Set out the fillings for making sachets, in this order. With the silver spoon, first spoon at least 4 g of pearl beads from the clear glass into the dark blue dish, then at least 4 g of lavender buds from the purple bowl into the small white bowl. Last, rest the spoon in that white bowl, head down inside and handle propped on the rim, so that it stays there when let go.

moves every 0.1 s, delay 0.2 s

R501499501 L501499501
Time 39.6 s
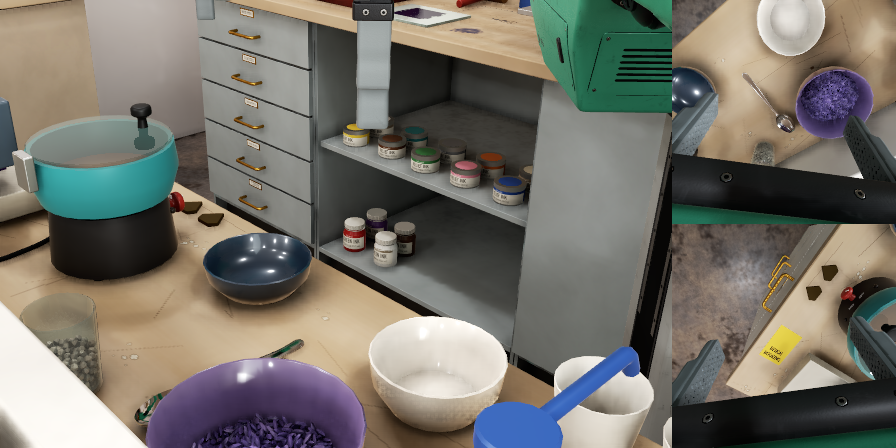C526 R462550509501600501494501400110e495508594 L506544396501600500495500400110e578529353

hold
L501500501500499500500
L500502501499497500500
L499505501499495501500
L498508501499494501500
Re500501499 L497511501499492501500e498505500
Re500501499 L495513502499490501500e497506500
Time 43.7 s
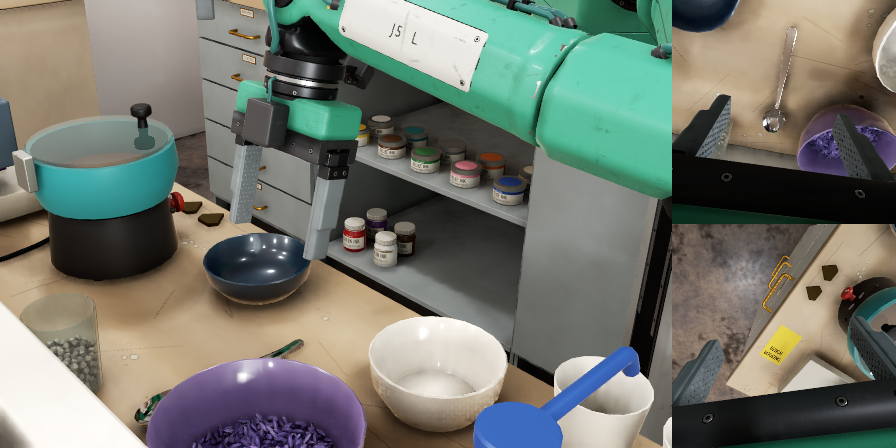C526 R462550509501600501494501400110e495508594 L486582412482597482571500429079e561539356

L496540496490501510500
L494536495491500510500
L494528495492500508500
L496519496494500506500
L498509498
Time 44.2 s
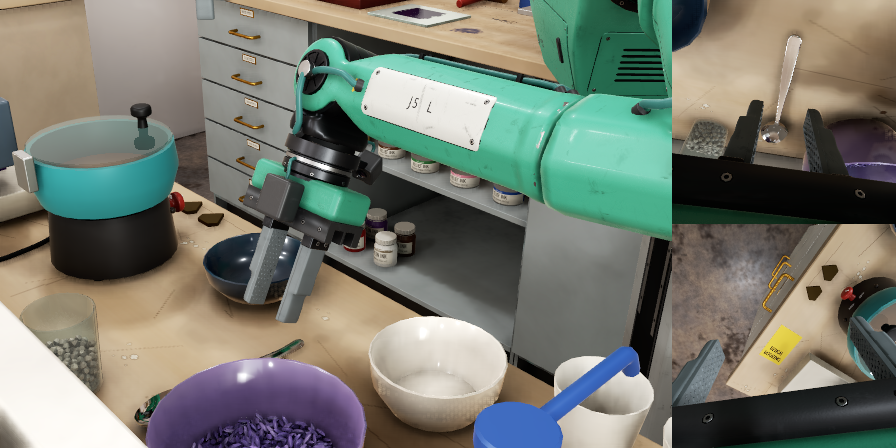C526 R462550509501600501494501400110e495508594 L484601409467588467570500428036e562545357

hold
hold
hold
hold
L496502496497500503486
L491505491494499506500
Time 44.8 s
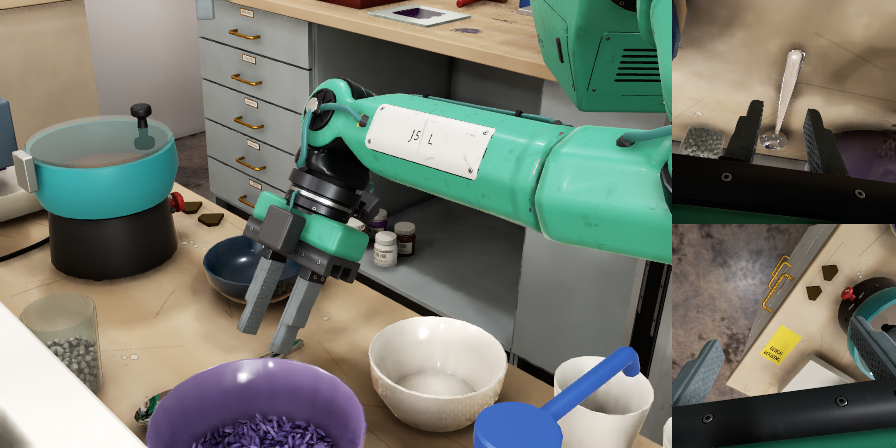C526 R462550509501600501494501400110e495508594 L482607408462585463570500428036e562548357

L488508488493499507500
L488508488493499507500
L492508492495499506500
L496506496497500504500
L499503499
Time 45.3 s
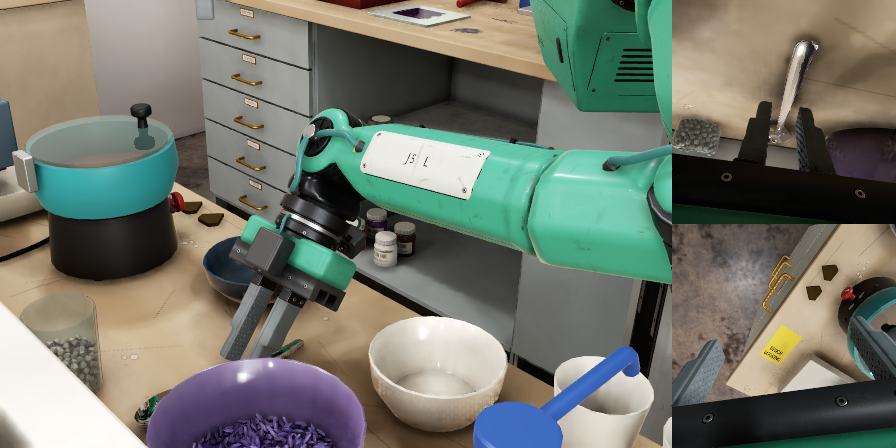C526 R462550509501600501494501400110e495508594 L477610403455577455571499429022e561550358

hold
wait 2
L500500500500500500478
L500499500
hold
hold
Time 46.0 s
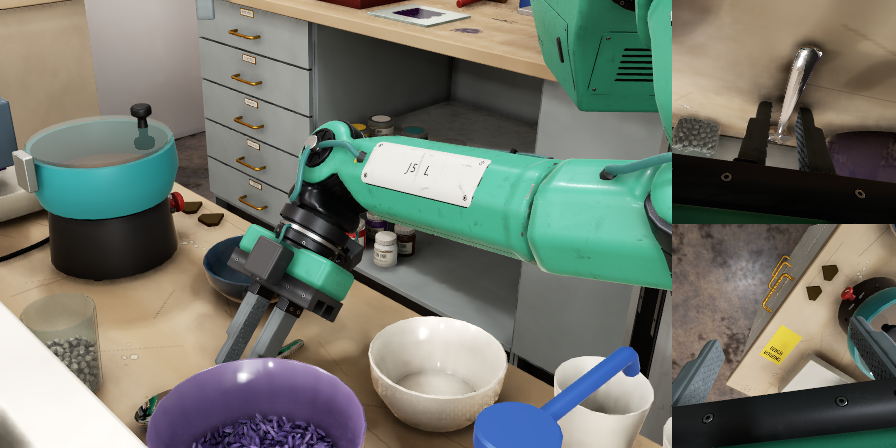C526 R462550509501600501494501400110e495508594 L476612402453574453571500429022e561552359

hold
hold
hold
hold
R502498502 L501498501
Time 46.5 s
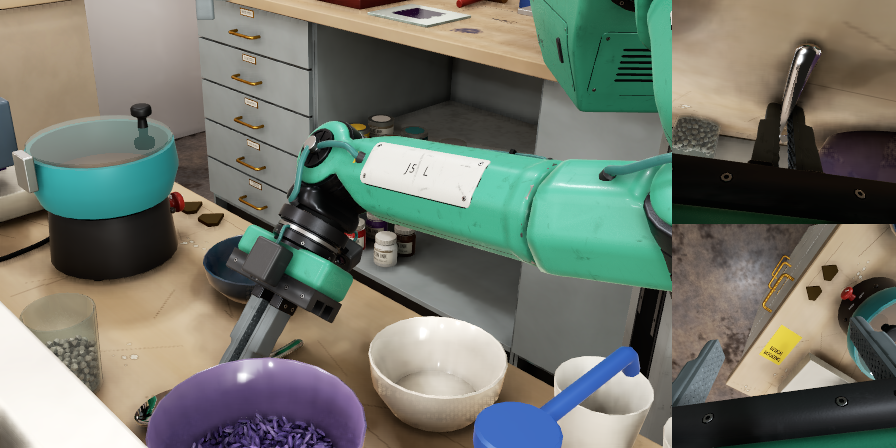C526 R462550509501600501494501400110e495508594 L476612402453574452571500429008e561552359

R502494502e500496499 L501494501e498494501
R501488501e499490499 L501488501e498488501
R501483501e499485498 L501482501e498484501
R502479501e500481498 L502478501e498481501
R502474501e500478498 L501473501e499479500
R501472501e500477498 L501471501e499478500
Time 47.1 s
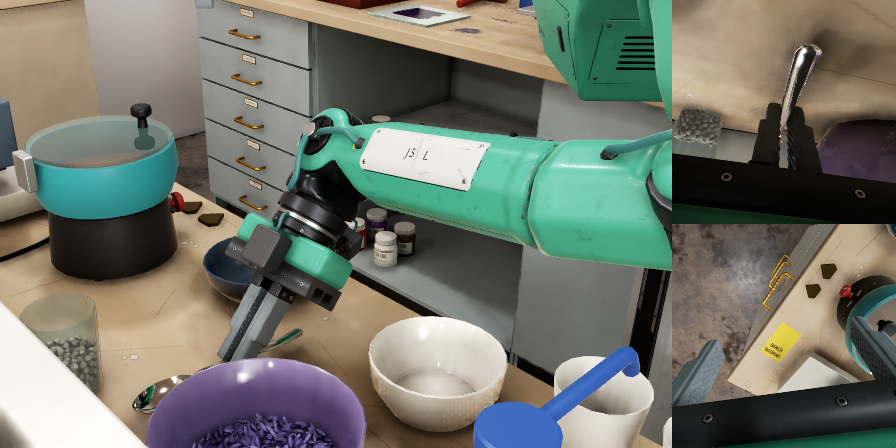C526 R462546509501600501494501400110e495503594 L476609402453574453571500429008e561547359

R501476501e500479498 L501475501e499480501
R501478501e499480498 L501478501e498481501
R501479501e499480498 L501478501e498481501
R502479501e499481499 L501479501e499481501
R502477501e499480499 L501477501e499480501
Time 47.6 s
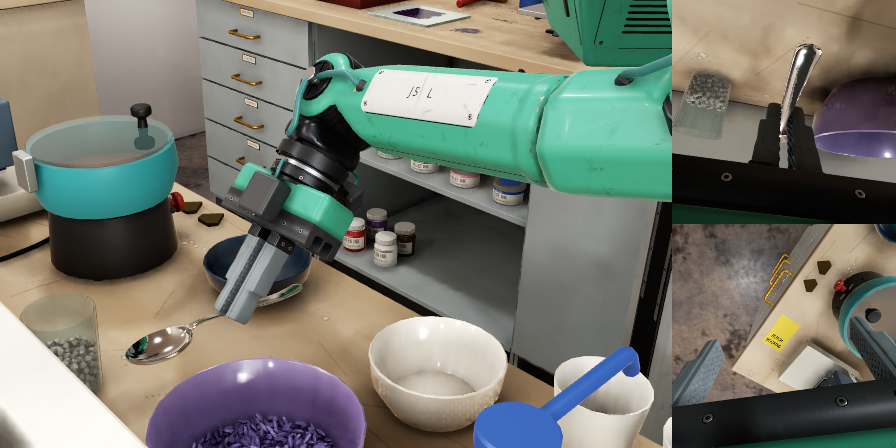C526 R462533509501600501494501400110e496492594 L476595402453574453571500429008e561535358

R501476501e500478499 L502476501e498478501
R501478501e500479499 L502477501e498480501
R502481501e499482499 L501480501e498482501
R502479501e499481499 L501478501e498481501
R501477502e500479499 L501477501e499480501
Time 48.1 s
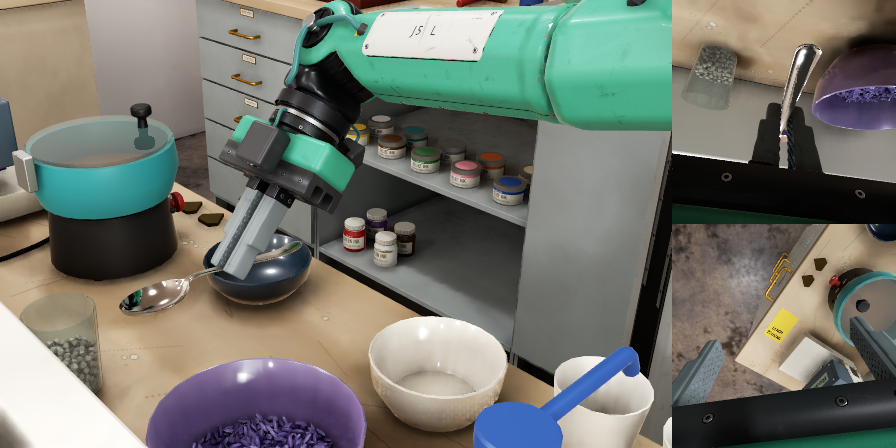C526 R462521509501600501494501400110e496480594 L476583402453574453571500429008e561524358

R501478502e500479499 L501477501e499480501
R502477502e499479498 L501477501e498480501
R502478501e499480498 L501477501e498480501
R501478501e499480498 L501478500e499480501
R501479501e499480498 L501478501e499480501
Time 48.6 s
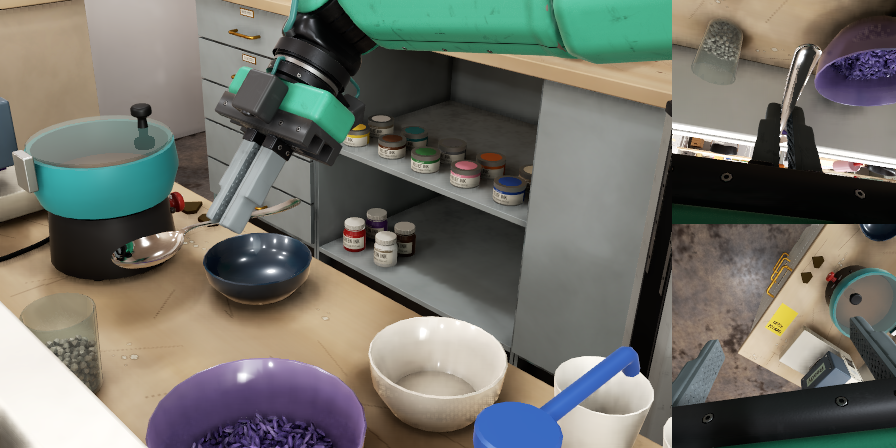C526 R462511509501600501494501400110e496469594 L476573402453574453571500429008e561512358

R501481501e499480499 L502481501e498481501
R502486501e499485499 L502486501e498485501
R502492502e499492499 L501492501e498493501
hold
hold
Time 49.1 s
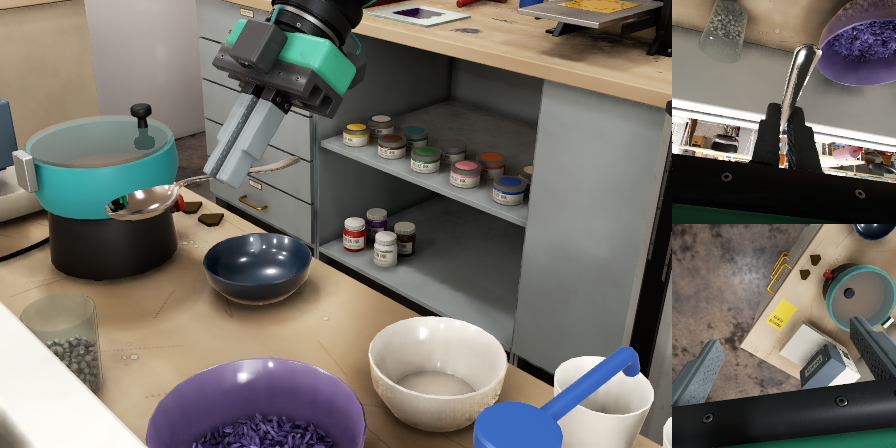C526 R462500509501600501494501400110e495458594 L476563402453574453571500429008e561502358

hold
hold
hold
L499497504503500497500
L496497507506499493500
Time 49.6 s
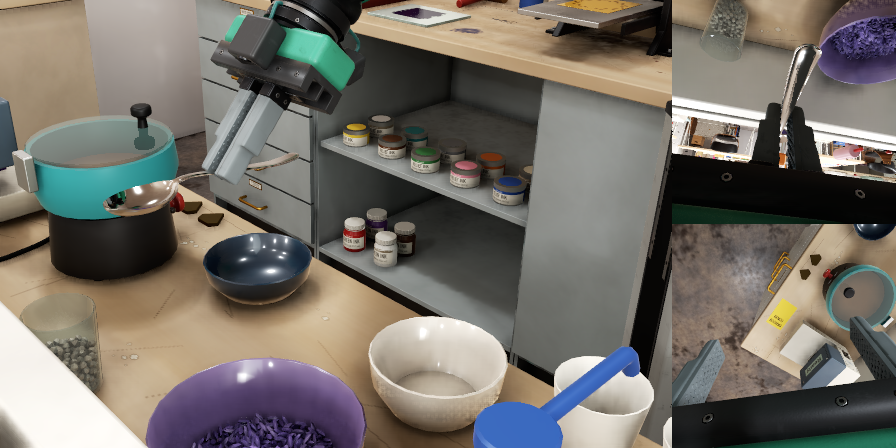C526 R462500509501600501494501400110e495458594 L476562402453574453571500429008e561501359

R501499501 L492497509510499490500
L490497511512499488500
L489497511513499487500
L488497511514499487500
L487497509514499487500
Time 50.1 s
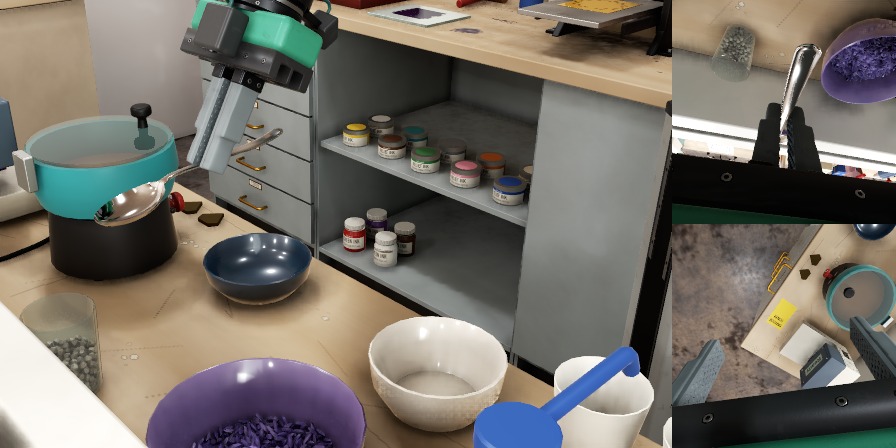C526 R462500509501600501494501400110e495458594 L472562406467587465572499431008e557502360

L486497508514499488500
L486498507514499488500
L485499507514499487500
L484500506514499487500
L483501505513499488500
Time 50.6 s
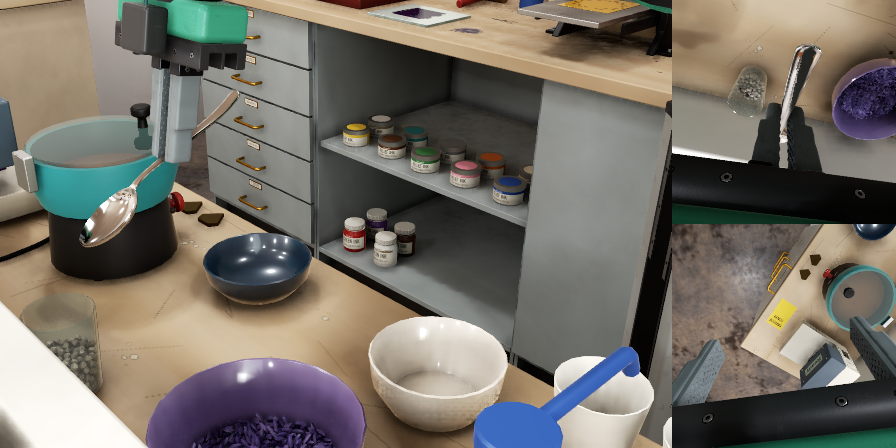C526 R462500509501600501494501400110e495458594 L464561410490599489573500432008e549506364

L483501504513499488500
L483502504514499488500
L483503503514499488500
L483504502513499488500
L485504501511499490500
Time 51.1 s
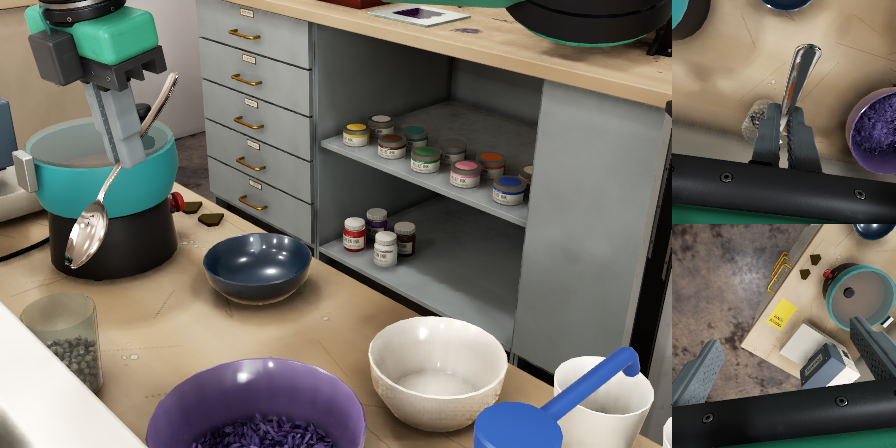C526 R462500509501600501494501400110e495458594 L454563412513598515575500433008e537511372

L489503501508499493500
L495501501504500496500
hold
hold
L502498501
